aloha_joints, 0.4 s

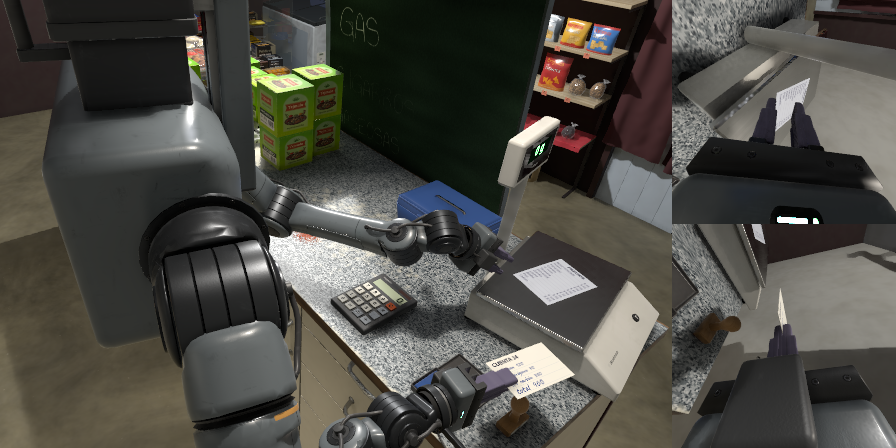R joints 1 50 -61 121 58 -17 -66, 473 -217 1145, 100 8 -5, 5 0 100, 0. L joints 32 11 -51 89 29 -63 -64, 662 49 1133, 83 1 -56, 56 1 83, 24. Torso joints 627. Base. Camera 3 -584 1796, 32 75 -58, 93 -36 5
[0.555, 0.189, -0.898, 1.546, 0.498, -1.101, -1.121, 0.25, 0.025, 0.866, -1.058, 2.113, 1.010, -0.291, -1.158, 0.00, 0.627, 0.000, 0.000, 0.000]

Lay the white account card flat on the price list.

[0.429, 0.459, -0.917, 1.874, 0.633, -1.034, -1.165, 0.25, 0.063, 0.821, -1.055, 2.119, 0.973, -0.366, -1.197, 0.00, 0.627, 0.000, 0.000, 0.000]
